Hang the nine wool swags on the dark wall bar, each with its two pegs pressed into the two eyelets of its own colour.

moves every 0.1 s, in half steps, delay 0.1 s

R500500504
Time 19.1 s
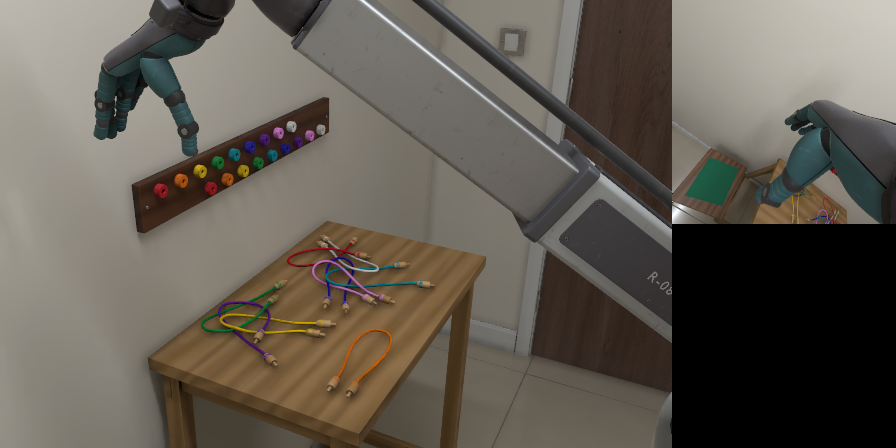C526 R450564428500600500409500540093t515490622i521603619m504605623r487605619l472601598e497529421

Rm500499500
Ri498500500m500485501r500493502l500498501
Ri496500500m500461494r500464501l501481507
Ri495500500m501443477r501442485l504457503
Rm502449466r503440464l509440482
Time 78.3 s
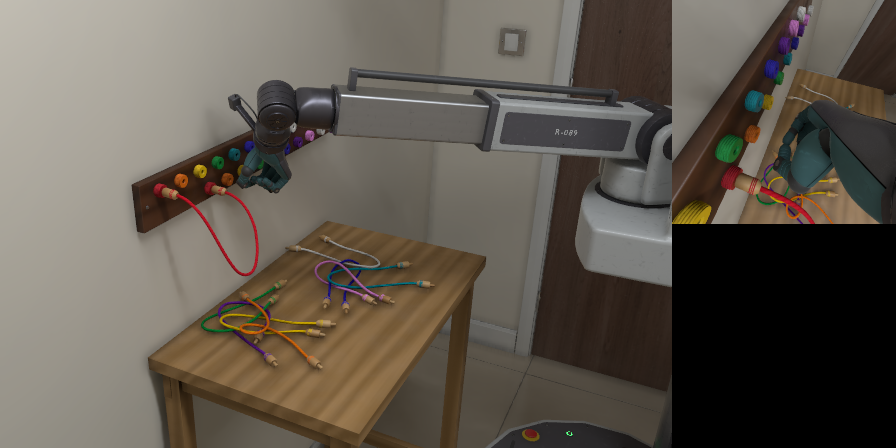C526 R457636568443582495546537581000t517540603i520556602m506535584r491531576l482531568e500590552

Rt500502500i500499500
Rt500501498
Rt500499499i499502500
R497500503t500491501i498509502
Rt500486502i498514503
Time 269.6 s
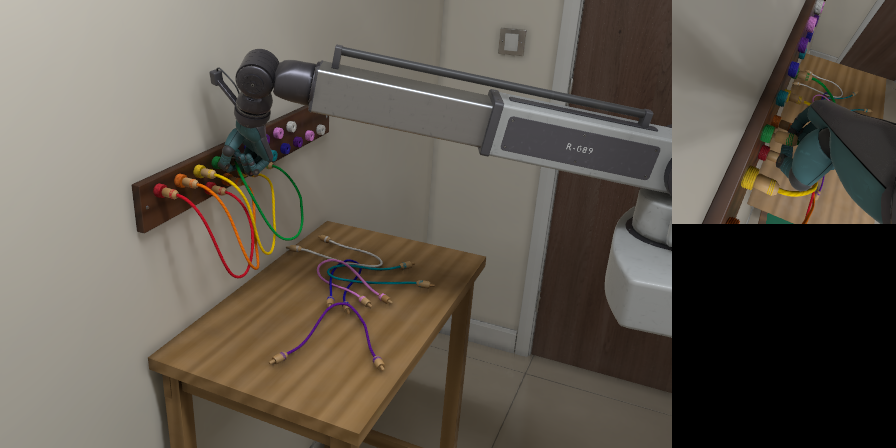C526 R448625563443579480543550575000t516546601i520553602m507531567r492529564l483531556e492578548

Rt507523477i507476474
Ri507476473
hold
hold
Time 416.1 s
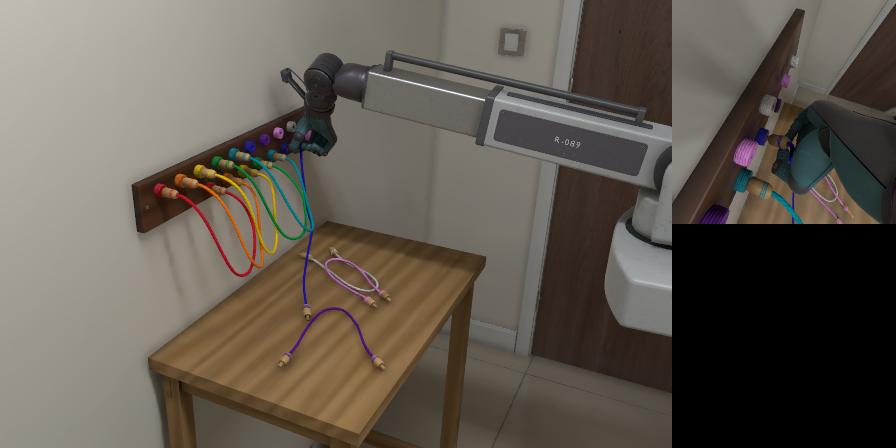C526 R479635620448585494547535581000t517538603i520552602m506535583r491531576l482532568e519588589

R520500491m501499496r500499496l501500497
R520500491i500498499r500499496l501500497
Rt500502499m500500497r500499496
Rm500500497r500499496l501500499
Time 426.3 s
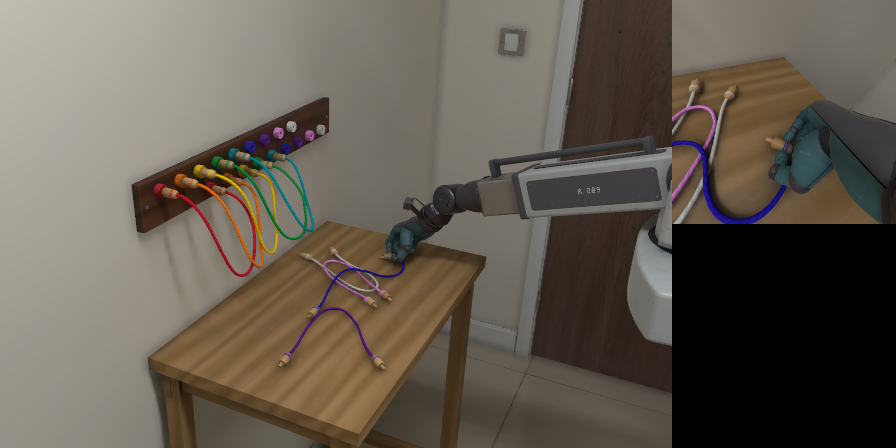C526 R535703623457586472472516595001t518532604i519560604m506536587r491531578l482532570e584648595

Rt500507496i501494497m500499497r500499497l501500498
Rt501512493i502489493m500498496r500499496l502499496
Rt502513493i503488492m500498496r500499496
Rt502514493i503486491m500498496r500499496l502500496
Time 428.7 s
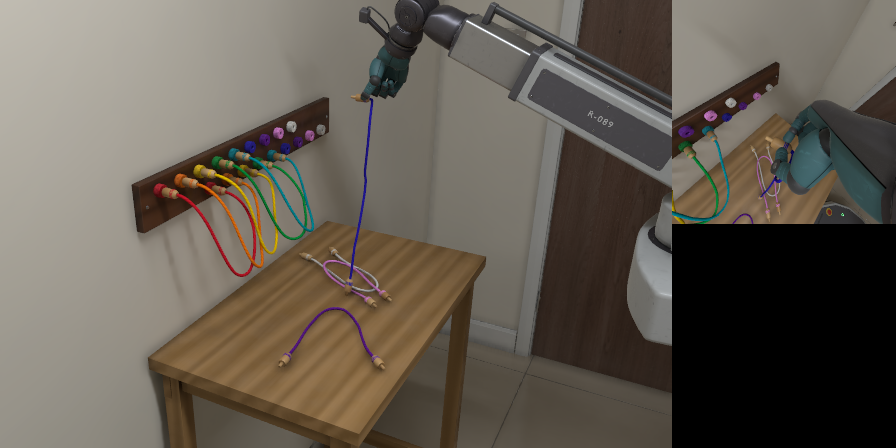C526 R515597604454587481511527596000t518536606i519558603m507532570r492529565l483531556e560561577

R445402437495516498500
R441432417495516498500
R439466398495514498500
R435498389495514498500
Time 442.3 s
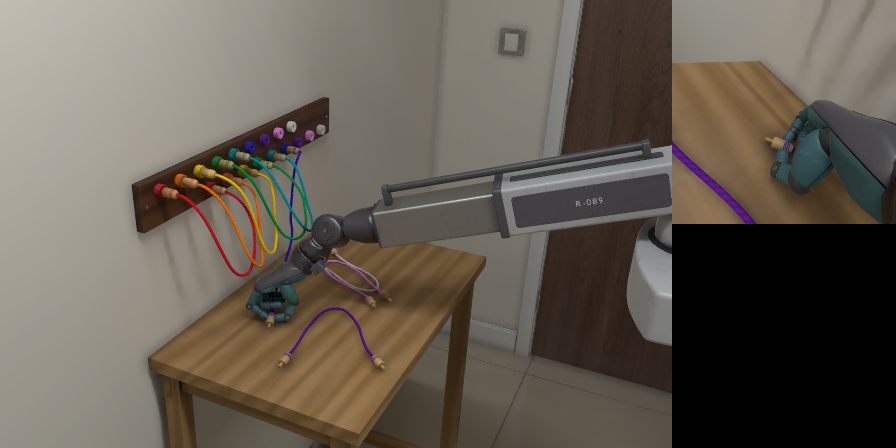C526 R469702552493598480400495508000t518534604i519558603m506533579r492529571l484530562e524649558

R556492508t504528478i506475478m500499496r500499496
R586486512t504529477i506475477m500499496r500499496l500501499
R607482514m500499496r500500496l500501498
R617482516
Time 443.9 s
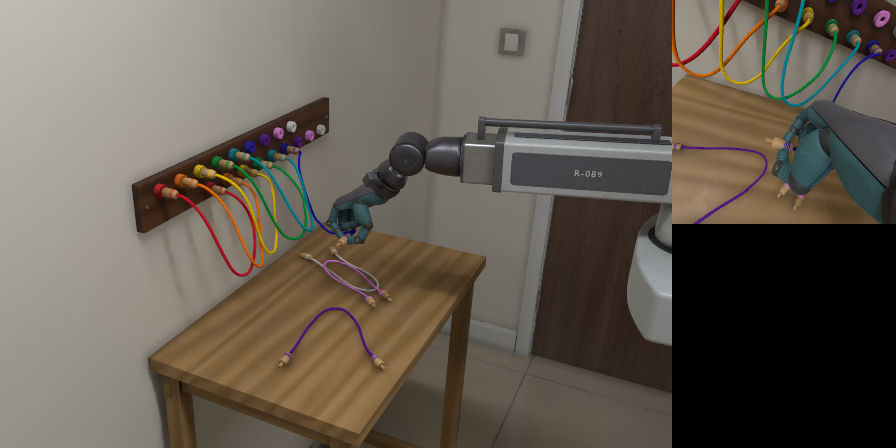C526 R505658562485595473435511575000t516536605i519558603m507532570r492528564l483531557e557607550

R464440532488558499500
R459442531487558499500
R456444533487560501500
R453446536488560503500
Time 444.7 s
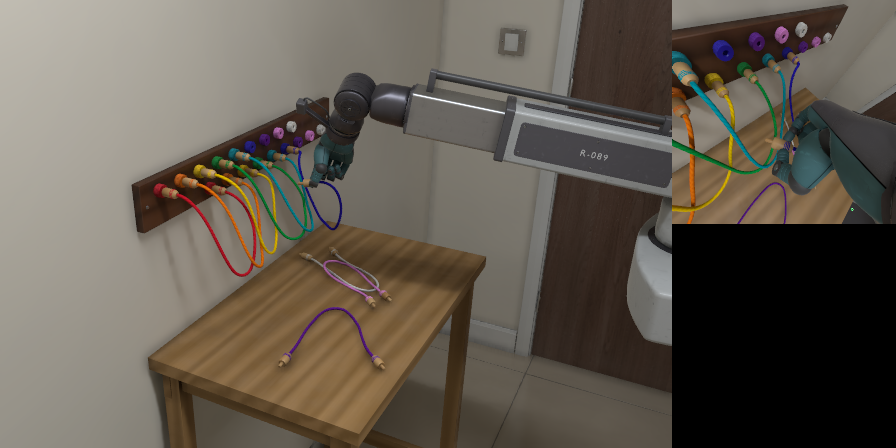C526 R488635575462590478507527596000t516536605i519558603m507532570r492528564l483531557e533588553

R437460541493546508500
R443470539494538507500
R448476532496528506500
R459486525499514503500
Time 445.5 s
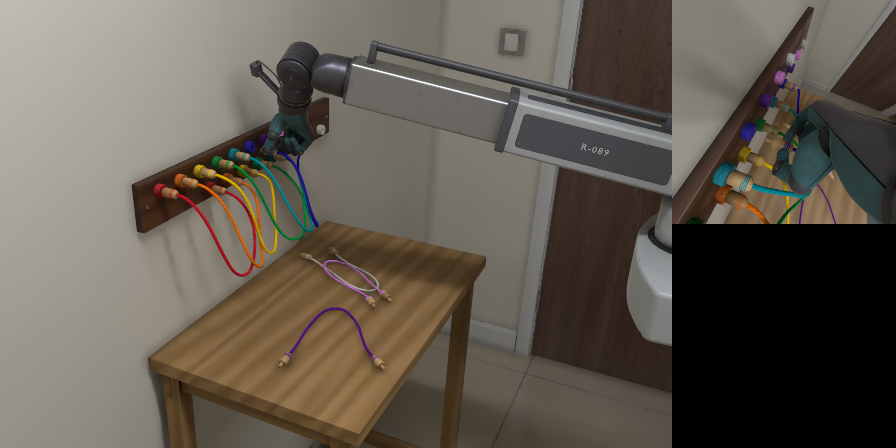C526 R468624587450586490542534584000t516536605i519558603m507532570r492528564l483531557e508578561

hold
hold
R488498508499510498500
R479498512498520496500
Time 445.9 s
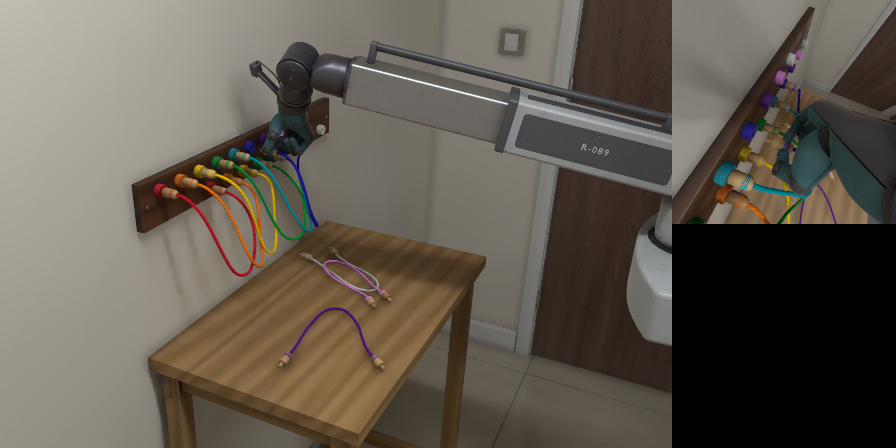C526 R468624587450586490542534584000t516536605i519558603m507532570r492528564l483531557e508579561

R479498512
R486500508
R490500507
R492500506
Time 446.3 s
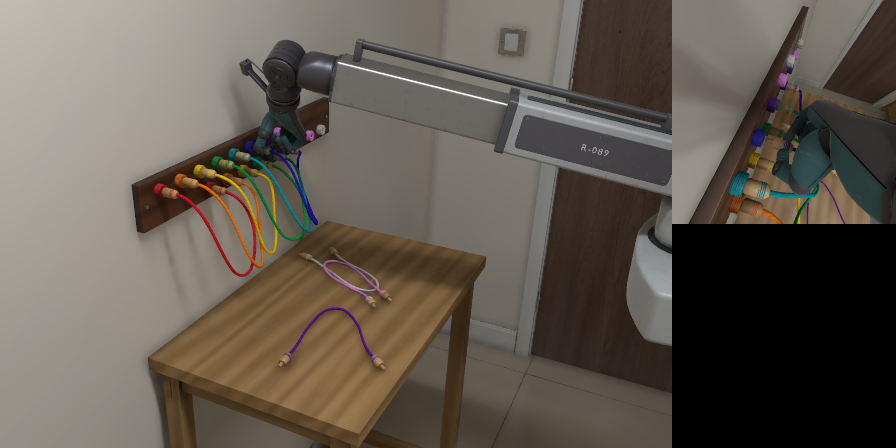C526 R464624589451587494550534580000t516536605i519558603m507532570r492528564l483531557e502578562

R492498506
hold
R494500505
R495502504
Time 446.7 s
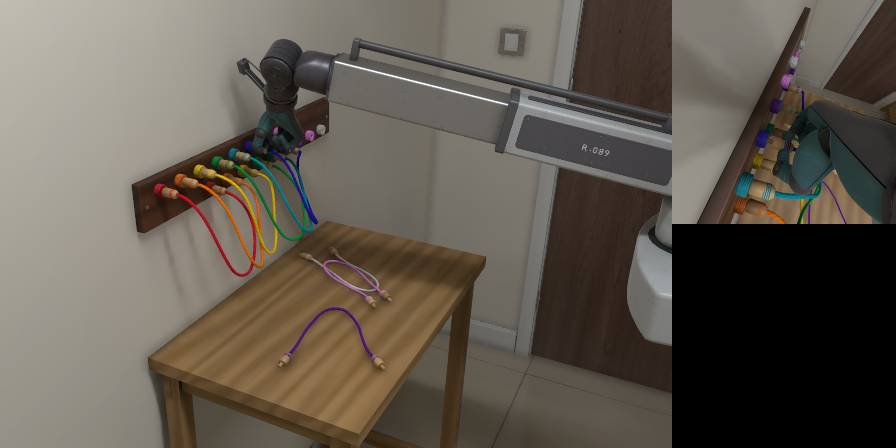C526 R463624589451587494550534580000t516536605i519558603m507532570r492528564l483531557e500578563

hold
hold
hold
R494502507497500499500t506530473i507473474
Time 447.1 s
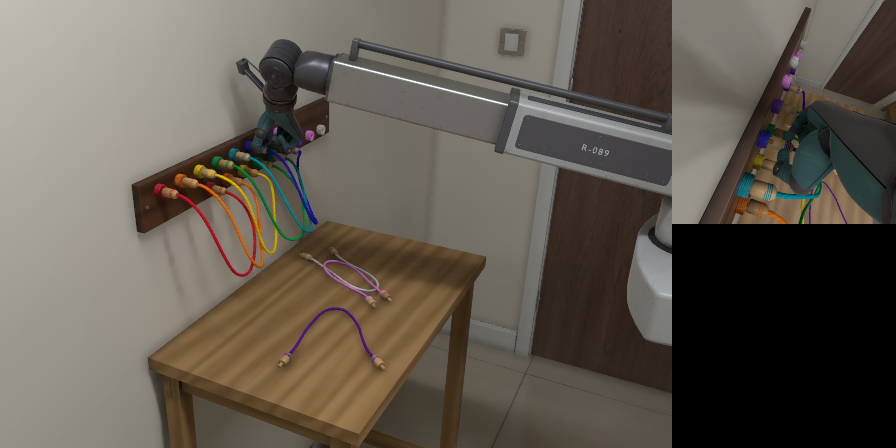C526 R463624589451587494550534580000t516536605i519558603m507532570r492528564l483531557e500578563

R491502509t507531472i508473473
R488502508
R487502506
hold
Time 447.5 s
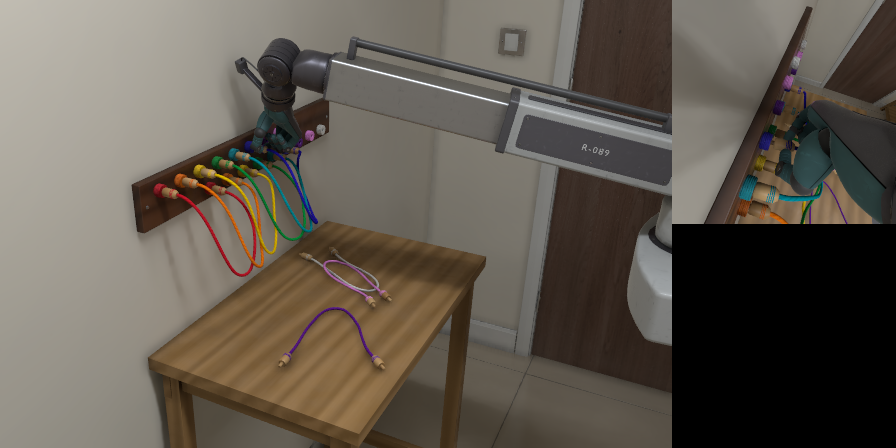C526 R462624590451587493550535579000t513537604i519559602m507533570r492528564l483531557e499578564

hold
hold
hold
R493502503t508524482i505477483
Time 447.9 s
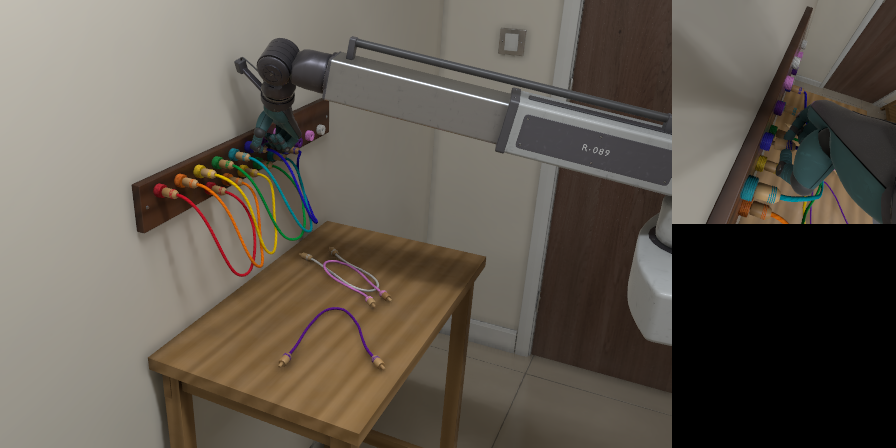C526 R462624590451587493550535579000t513537604i519559602m507533570r492528564l483531557e499578564

Rt503509495i502491496r500500499
Rt500499500i500501500r500500501
Rr499500500
Rt501499499r500500499
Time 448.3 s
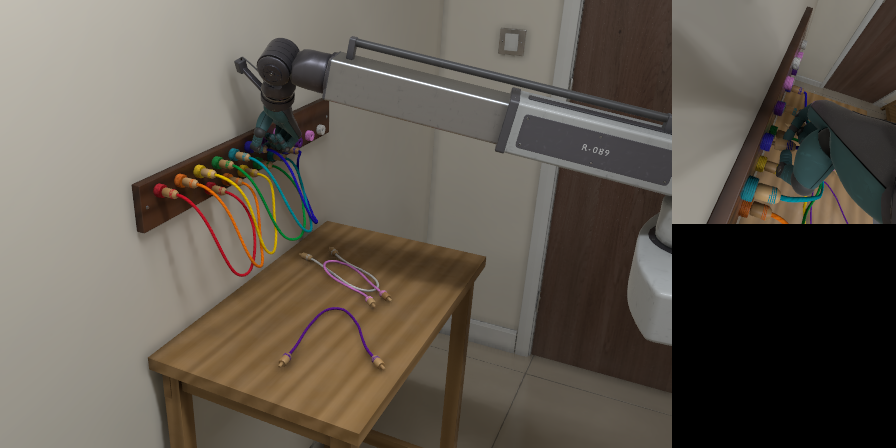C526 R461624590451587493550535579000t512536605i519562603m507533570r492528565l483531557e499578564

R498502501t501499499i500500499r500500499
Rt500497500i499502500
Rt501491501i498506501m500500504r500500503l500500503
Rt503488501i498509503m500501507l499500505
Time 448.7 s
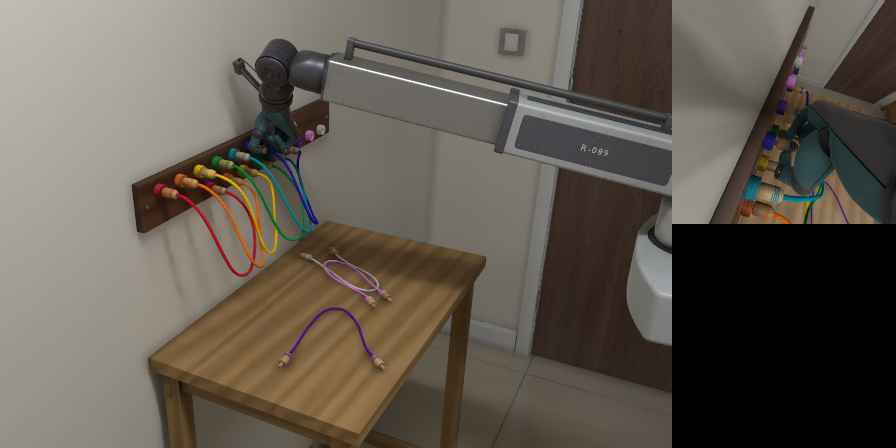C526 R461624590451587493550535579001t512532604i518564602m507533570r493528565l483531557e498578564

Rt504493501m500502512r499502507l499500509
Rt503498499i499502501m500502507r499501506l500500505
Rt502501499i500499501m500503508l501500506
Rt501501499m500501505r500501503l500500505
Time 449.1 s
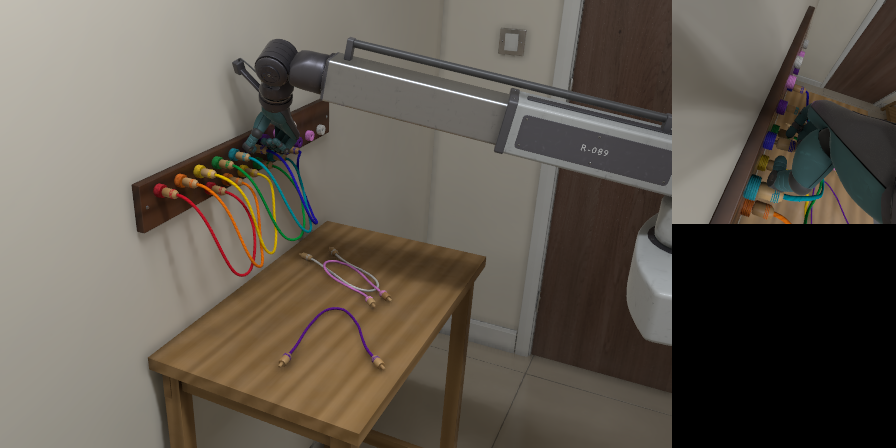C526 R461624590451587493550535579012t516525605i517571605m507534580r492529572l482531564e498578564

R503496503m500501505r500501503
R504492505m499501503r500501503
R503494503r499501503l501501502
Rm500501501
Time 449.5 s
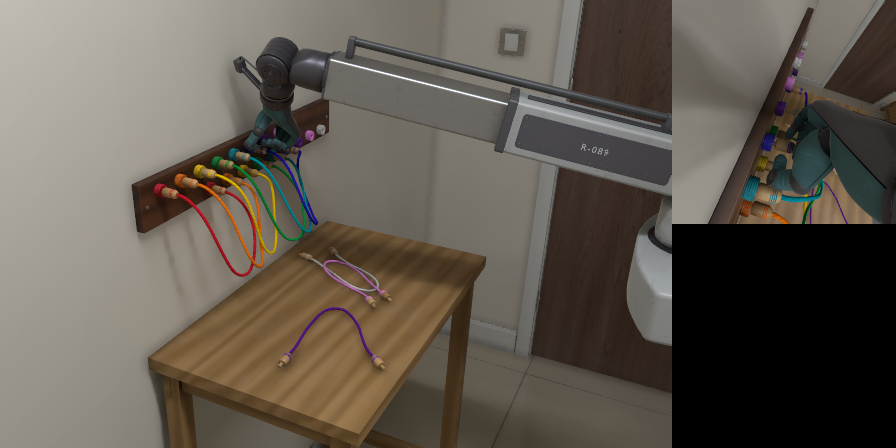C526 R461623591451587493550535579012t517526604i517570606m506536586r492530577l482531569e499577564

Rl500501501
Rl500501501
hold
R505498502500502500500
R511498500t500502500i500498499
Rt501505500i501495499
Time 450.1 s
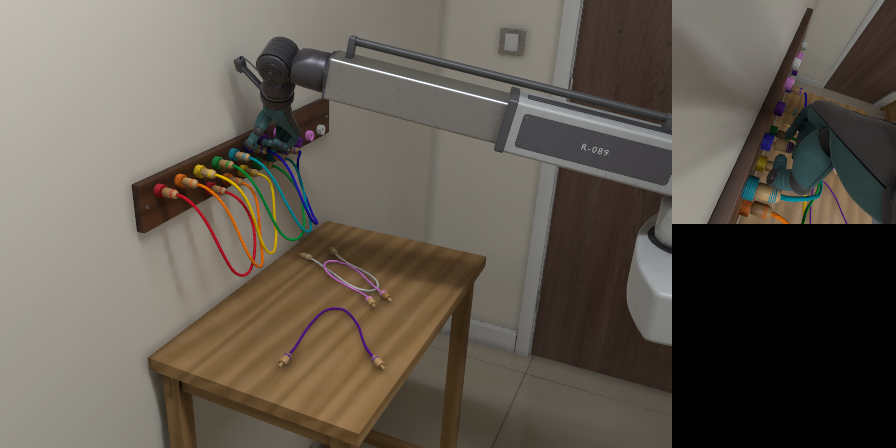C526 R462623590451587493550535579012t517526604i517570606m507536586r491531578l482532570e499577564

hold
Ri500495500
Rt500502500i500495500
Ri501495499
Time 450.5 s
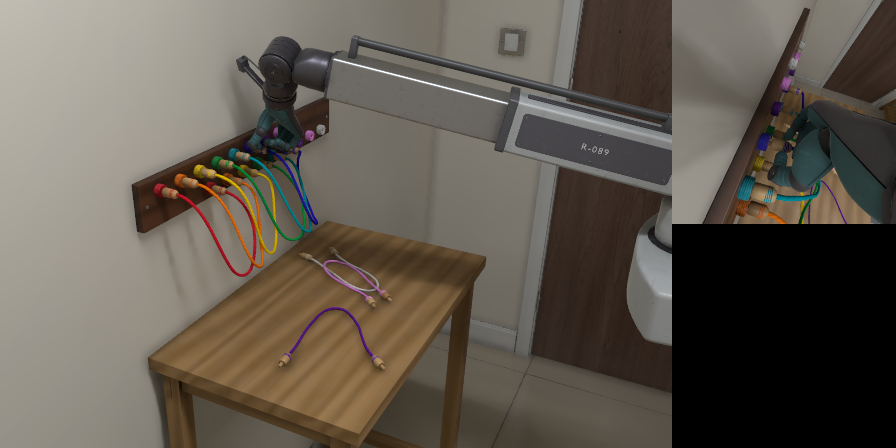C526 R463623590451587493551534579004t518531604i518564605m507536586r491531579l482532570e500577564

Rt500502500i501495499
Rt500503500i500500499
Rt500504500i500502500
Rt500501500i500499500
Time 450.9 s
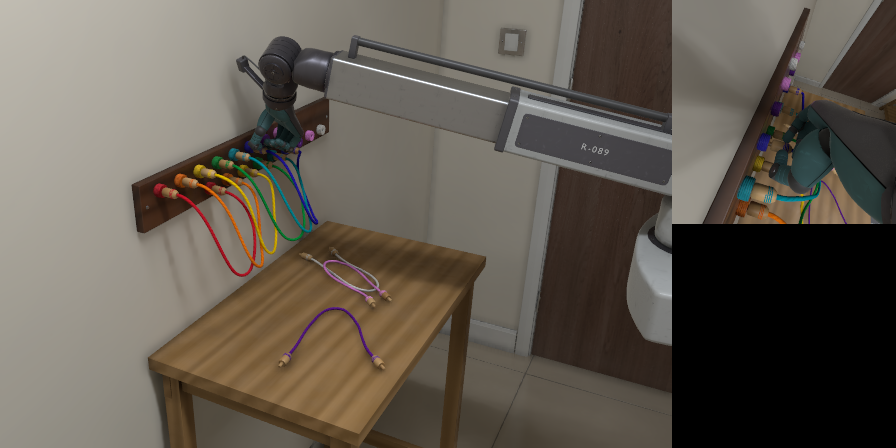C526 R463623590451587493551535579000t518533604i519561604m507536587r491531579l482532570e500577564

Rt501511493i502486492m500499498r500499497l501500499
Rt503522484i505476481m500498496r501499496l501499497
Rt503521486i502480484m500498496l502499496
Rt504523485i499480484m500498496r500499496l502499496
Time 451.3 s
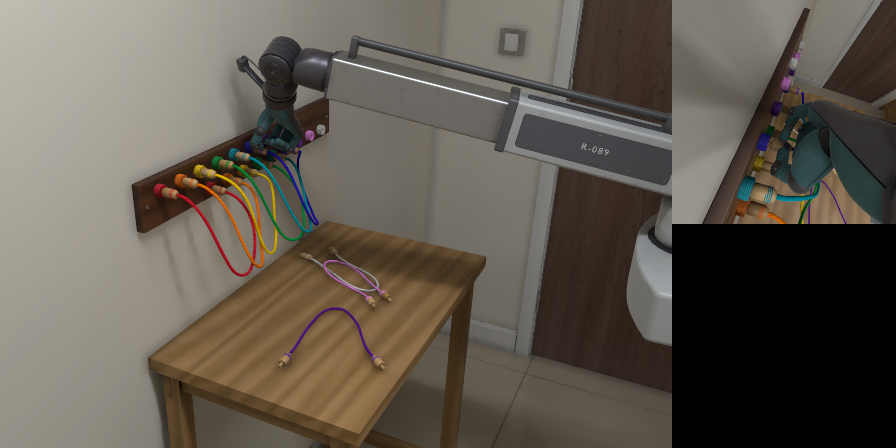C526 R463623590451587493551534579000t517536603i525557603m507536585r491531577l482532569e500577564

Rt504518490i503485489m500498496r500499496l501500496
Rt505519489i504484487m500499496r500499496l501500497
Rt505519487i504482485m500499496r500499496l501500497
Rt505520485i505481482m500499496r500499496l501500497
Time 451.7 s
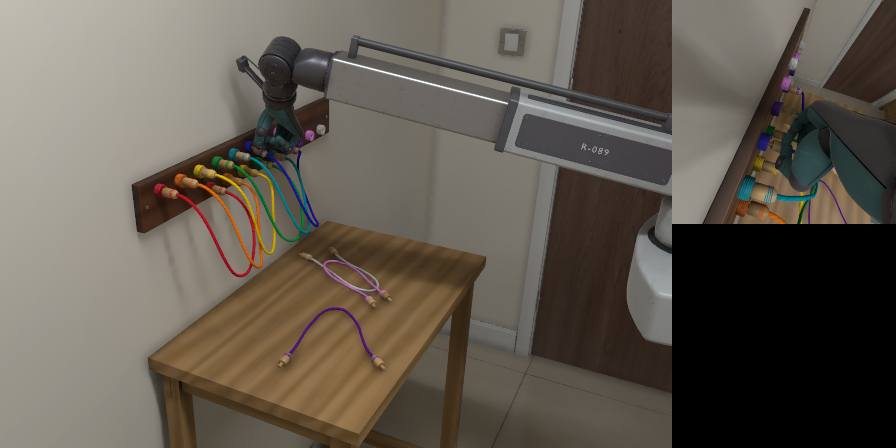C526 R463623590451587493551534579000t516544601i520551601m507533580r492530572l483531563e500577564

Rt505521483i505480480m500499496r500499496
Rt506521482m500500497r500500496l500500498
Rt506522482i506479479m500500497
Rt506522481i506479478m500500497r500500497
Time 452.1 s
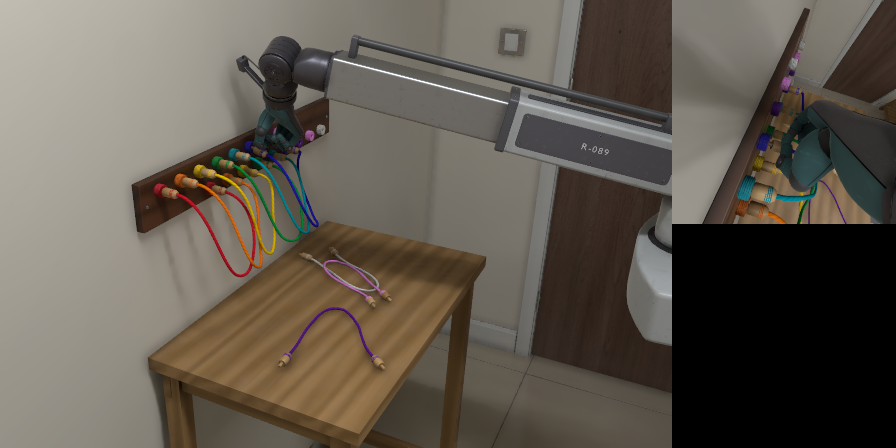C526 R463623590451587493551534579000t516544601i520552602m507533574r492529568l483531559e500577564

Rr500500497
Rt506523480i506478477l501500500
Rt506522480i506479477l501500500
Rt504514491i503487487m500501503r499501502l500500502
Rt502497500i500504499m500502506r499501506l500500505
Rt501483503i497516503m500503512l499501510
Rt501482503i497517504m499503511r500500506
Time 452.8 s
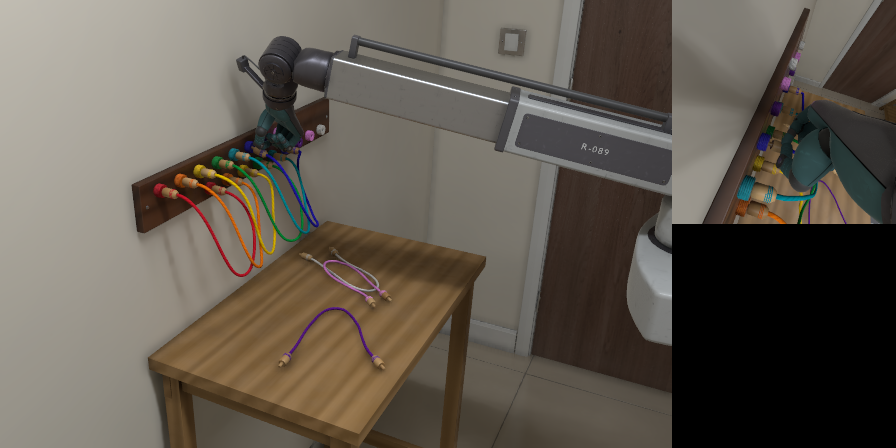C526 R463623590451587493551534579000t516544601i520553602m507533575r492529569l483530560e500577564

Rt500485503m500501507r500500505
Rt500494501i499505501m500501503r500501503l500502504
Rr500501502l500501502
Rr500501501l500501502
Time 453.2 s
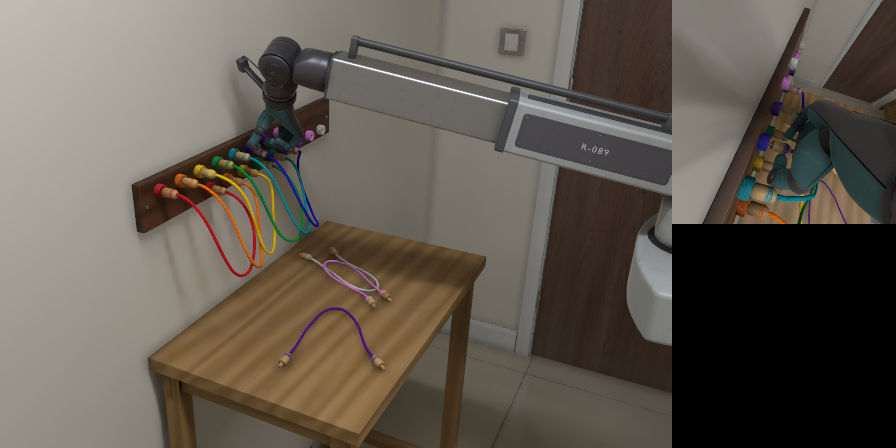C526 R463623590451587493551534579011t517526604i517569605m507536586r492530577l482532569e500577564

Rr500501501
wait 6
R502508499
R501514497t500502500i500498500
R499512498t501505500i501495500
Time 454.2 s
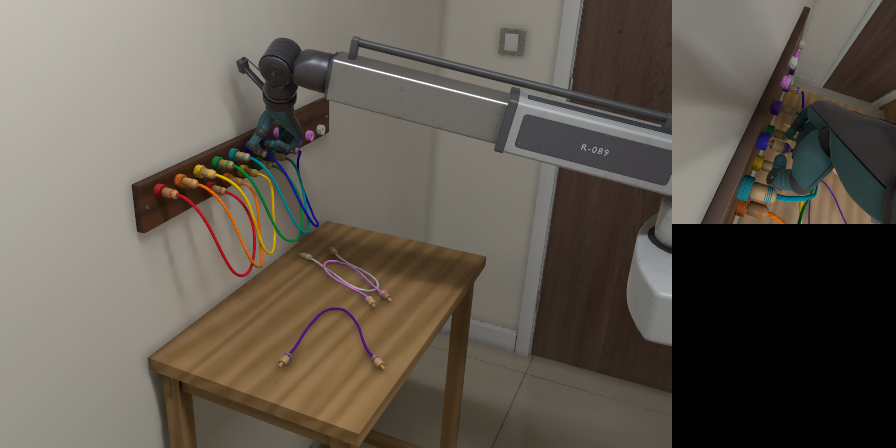C526 R463624590451587493551534579012t517526604i517569605m507536586r492531578l481532570e500577564

Ri501495499
Ri501495499
Ri501495499
Rt499502499i500495499
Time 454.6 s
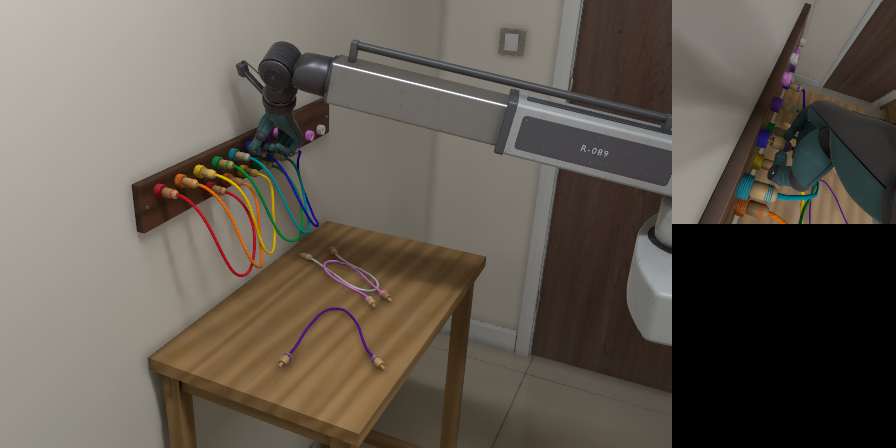C526 R463625589451587493551534579004t518531604i518564605m507536586r492531578l481532570e500579563

Rt499502499i500495499
Rt500503500i500501500
Rt500502500i500499500
Rt501504498i501494497m500499499r500499498l501500499
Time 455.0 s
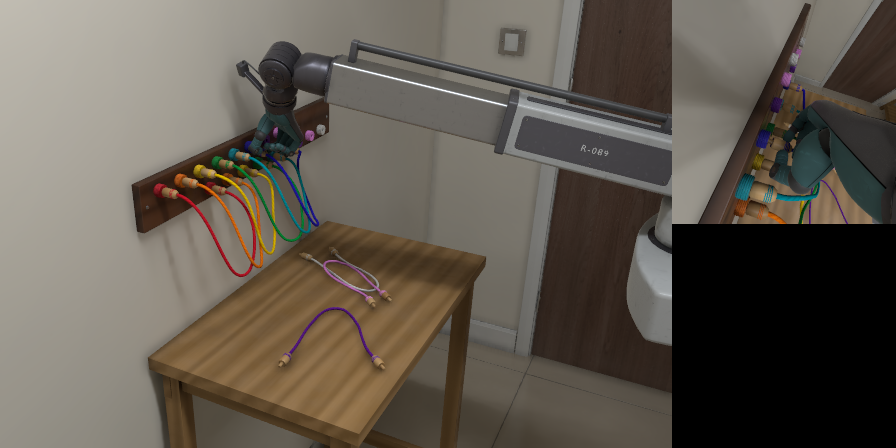C526 R463625590451587493551535579001t517533604i519561604m507536586r492531578l481532570e500579563

Rt501509495i502488493m500498496r500499496l501499496
Rt501513493i503486491l502499496
Rm500498496r500499496l502499496
Rt502516491i503487493m500498496r500499496l502500496
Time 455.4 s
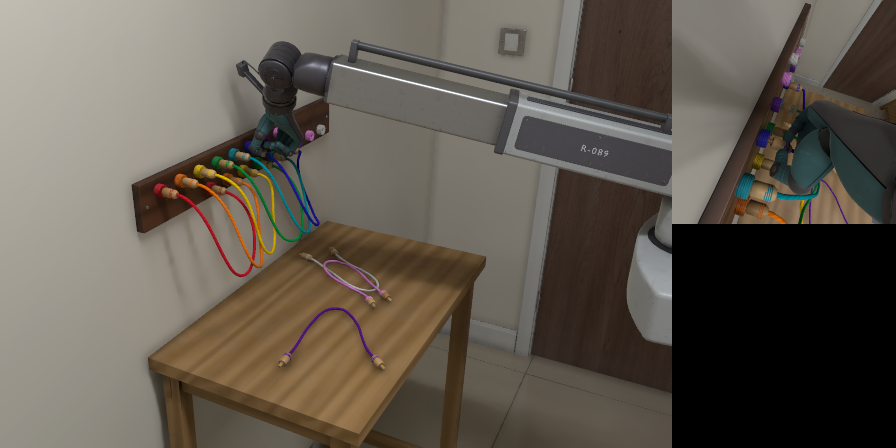C526 R463625589451587493551534579000t518533605i519557602m507534583r492530575l483531566e500578563

Ri502488493m500499496r500499496l501499496
Rt502516490m500499496r500499496l501499496
Rm500499496r500499496l500499496
Rt502518487i502485490m500499496r500499496
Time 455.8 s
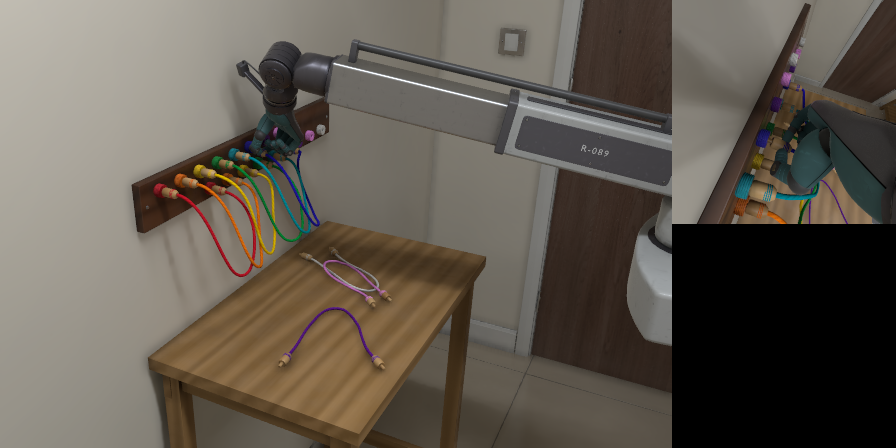C526 R463625589451587493551534579000t518534605i521558603m507533577r492529570l484530561e500579563

R497498503t504526478i504478482m500499496r500499496l500501498
R495496504t505531471i506474475m500500497r500500496
R495496504m500500497l500501499
R494496507t505532469i507473474m500500497r500500497
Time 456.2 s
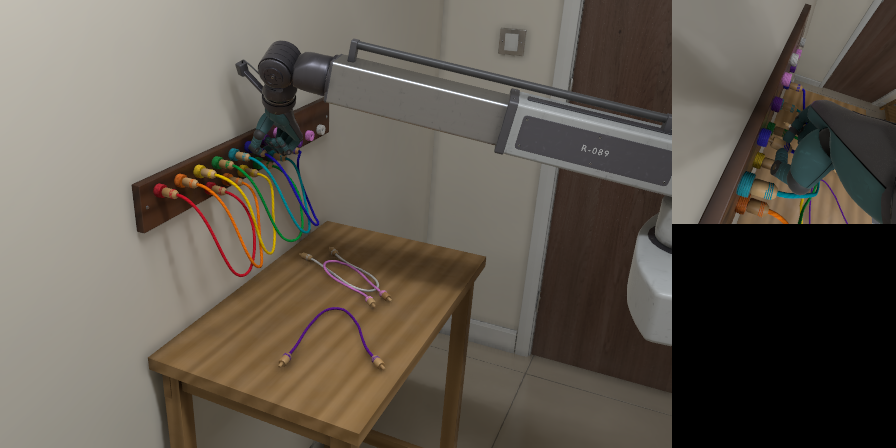C526 R462625589451587493550534579000t518535605i519558603m507532573r492528567l483531558e500578563

R491496510m500500497r500500497l501500499
R490496511
R487498510
R485498511
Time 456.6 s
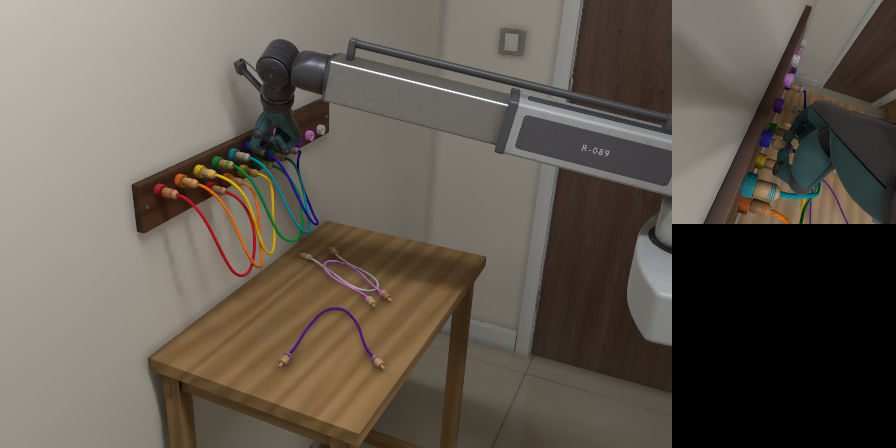C526 R462624590451587493551534579000t516536605i519558603m507532570r492528565l484531556e499578563

R483500512
R483500510
R483502510
Rt509530472i508472472r500501498l500500501
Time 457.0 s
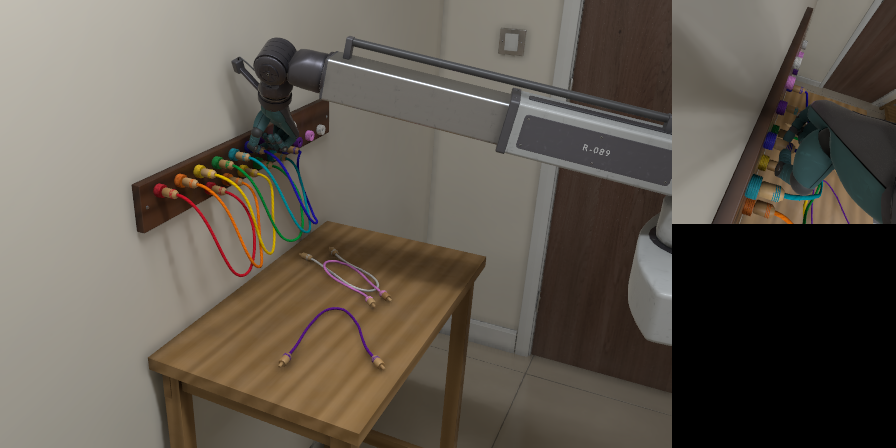C526 R461624590451587494551534579000t513537604i519559603m507532570r492528565l484531556e497577564

hold
hold
R497504503
R506504499
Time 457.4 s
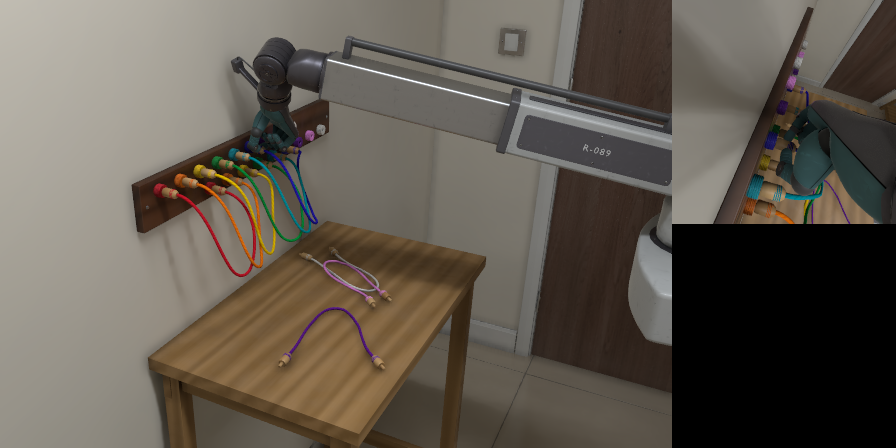C526 R460624590451587494551535579000t513538604i519560603m507532570r493529564l483531557e497577564

R508504499
hold
hold
hold
hold
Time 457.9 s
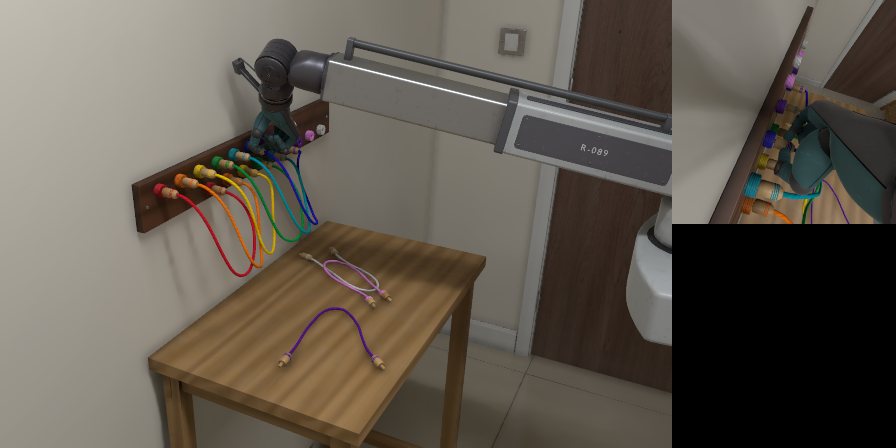C526 R461624590451587493550534579000t515537604i519559602m507532570r493529564l483531557e498577563

hold
hold
R502500504t506527477i506474478
R500500504t502513492i502487493r500500499
Rt500499500i500501500r500499500l500500499
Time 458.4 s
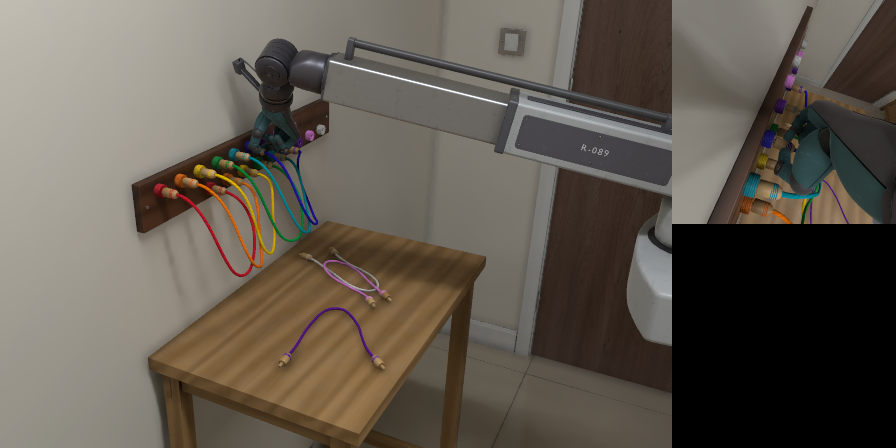C526 R461624590451587493550534579000t515537604i519559603m507532570r493529564l483531557e498577563

R503498501r499500500l500500499
R521494488500496500500r500501500l500500501
R545490473500492500500t500499499i499501500r500501500l500500501
R568492456502480499500t500497499i499502500
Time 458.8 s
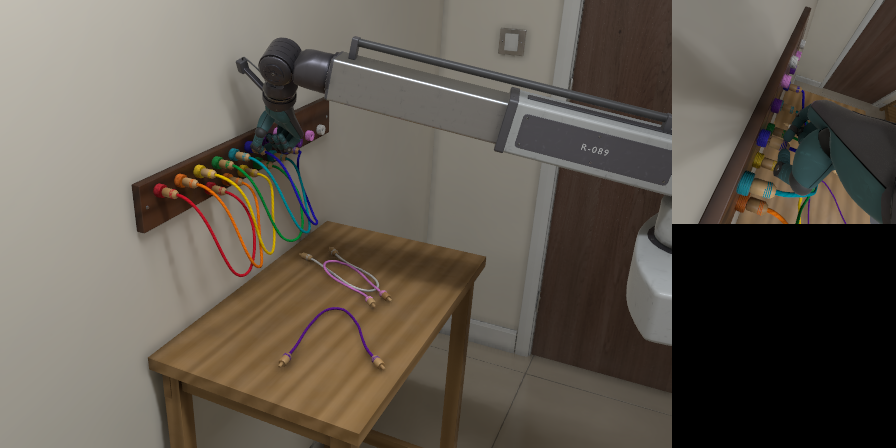C526 R466623587451587492548534580000t515536604i519561603m507532570r493529564l483531557e504576561

R578502445503468501500t501493501i499506501m500501505r500500503l500500502
R580520438504460500500t502491502i499508502r499500507l500500508
R574536436504456500500i499505502m500502511r499501506l500500506
R565548436504452498500t501497499m500503509r499501506l500501508
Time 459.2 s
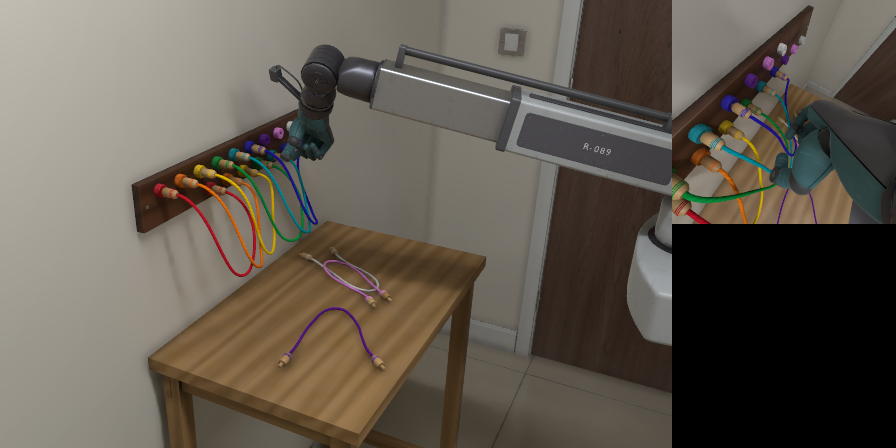C526 R480625576454587484529532590007t516528605i518568604m507533575r492529569l482531561e520579554

R560554438504450500500t501499498m499503509r499502505
R552558440504448500500m500501503r500501503l500502504
R548562441503446501500m500501503r500501503l500501502
R541566444503446503500m500501503r500500502l500501502
